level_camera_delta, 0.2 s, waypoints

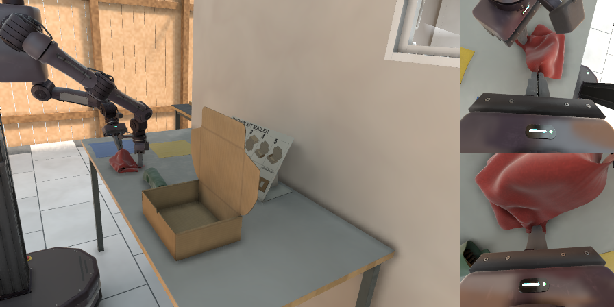R -416 647 1533, 0 100 0, -23 0 97, 0. L -530 583 1582, 36 85 -38, -72 0 -69, 2. Base. Camera 1461, 2 34 94, 100 -6 0

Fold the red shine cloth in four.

R499503500500500500500 L500500500500500500498 B500500500
